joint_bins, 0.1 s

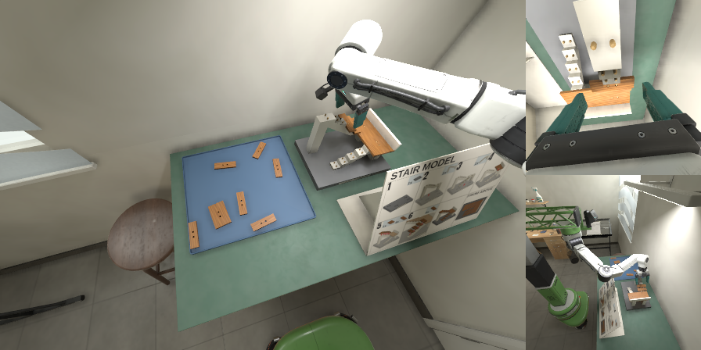R joints 58 75 -94 94 58 -98 123, 878 -238 191, 2 -34 -94, 100 6 0, 93. Torso joints 567. Base. Head -17 60. Camera 506 175 611, 48 -15 -87, -29 -96 0

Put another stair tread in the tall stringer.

129 134 129 140 131 131 111 196 128 128 128 128 128 128
